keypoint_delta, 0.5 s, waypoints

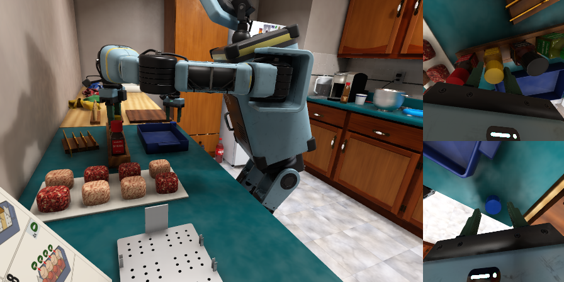R -192 327 1288, -1 100 1, -93 -1 37, 58. L -346 237 858, 1 100 1, 6 -1 100, 43. Base. Camera 378, 2 32 95, 100 -7 0

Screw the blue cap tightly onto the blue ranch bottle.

R502529500474500510524501490 L500500500499500505501500495 B500500500
